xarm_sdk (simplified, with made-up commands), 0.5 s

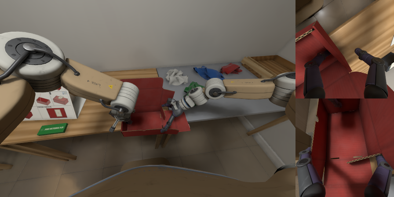R 364 -119 855, 0 69 -73, 98 -14 -13, 126, tips 0 -86 138, 0 83 139. L 380 113 860, 31 25 -92, 40 84 37, 62, tips 0 35 146, 0 -44 146. Base. Head -7 51. Camera 97 -11 1374, 63 -8 -78, -12 -99 0
right.set_servo_cartesian([363.6, -119.1, 855.0, -169.9, -42.5, 75.1])
right.set_gripper_position(850)
right.move_thumb(0.0, -85.6, 137.8)
right.move_index(0.0, 82.9, 139.5)
left.set_servo_cartesian([380.0, 112.6, 860.1, 158.1, 8.9, 150.7])
left.set_gripper_position(417)
left.move_thumb(0.0, 34.9, 146.0)
left.move_index(0.0, -43.5, 146.1)
base.move(0.0, 0.0, 0.0)
head.move(-7.1, 50.7)

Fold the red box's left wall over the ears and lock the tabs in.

right.set_servo_cartesian([363.1, -119.9, 853.4, -169.9, -42.4, 75.0])
right.move_thumb(0.0, -69.2, 144.9)
right.move_index(0.0, 54.1, 148.4)
left.set_servo_cartesian([385.5, 102.6, 876.5, 145.2, 7.7, 118.5])
left.set_gripper_position(402)
left.move_thumb(0.0, 43.0, 146.0)
left.move_index(0.0, -42.1, 146.6)
base.move(0.0, 0.1, 0.0)
